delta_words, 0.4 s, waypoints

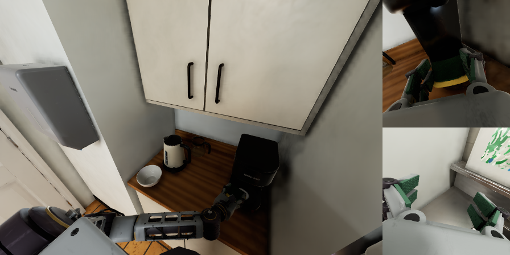R 657 261 49, -20 35 91, 97 17 15, 112. L 221 624 381, 66 29 69, 73 0 -69, 67. Camera 724, 0 52 85, 100 0 0

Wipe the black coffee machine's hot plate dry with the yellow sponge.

R right 0 tipaway 0 L right 32 down 13 away 35 tipaway 0 close 1
